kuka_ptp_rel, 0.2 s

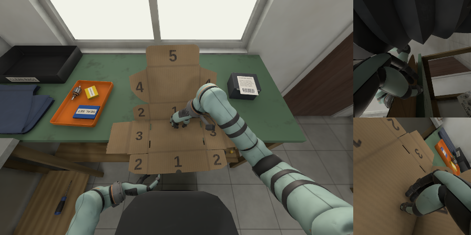R joints 43 18 -27 107 89 -111 0, 446 -15 775, 7 -4 -100, 1 100 -4, 14, tips 13 26 105, 18 52 105, 3 52 105. L joints -29 12 -10 129 107 -69 -126, 264 85 731, 75 -48 -45, 35 87 -35, 13, tips 12 -27 105, 17 -52 106, 3 -53 105. Torso joints 164. Base. Head 0 45. Camera 188 0 1262, 52 0 -85, 0 -100 0

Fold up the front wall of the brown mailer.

R: PTP_REL {A1 0.08, A2 0.03, A3 0.00, A4 0.08, A5 0.08, A6 -0.08, A7 0.14}
R: GRIP(17.1)
L: PTP_REL {A1 0.32, A2 0.15, A3 -0.11, A4 0.03, A5 -0.20, A6 0.28, A7 0.25}
